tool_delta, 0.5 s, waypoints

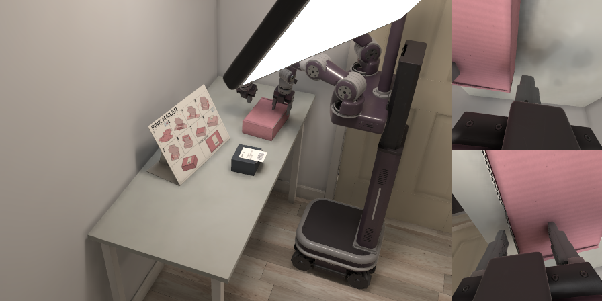R 287 1377 2144, -6 99 15, -90 -12 43, 67. L 127 1353 2198, 19 90 40, -90 -1 45, 0. Base. Camera 1461, 0 61 79, 100 0 0

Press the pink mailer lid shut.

R476508468503502520495 L517491469497514502515 B500500500
